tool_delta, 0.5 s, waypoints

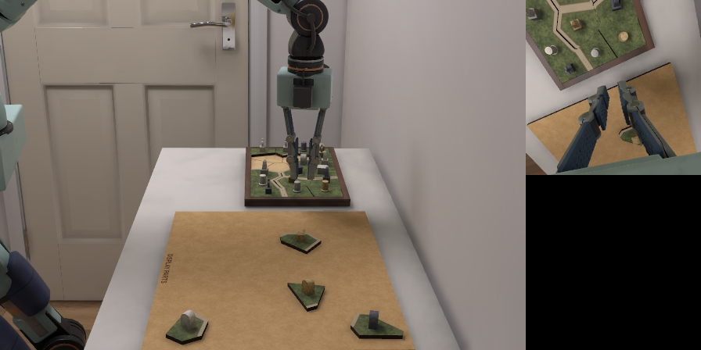R 77 460 1243, 0 100 1, 99 0 -15, 18. Base. Camera 553, 0 36 93, 100 -1 0

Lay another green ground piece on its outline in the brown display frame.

R348513513500500492500 B500500500
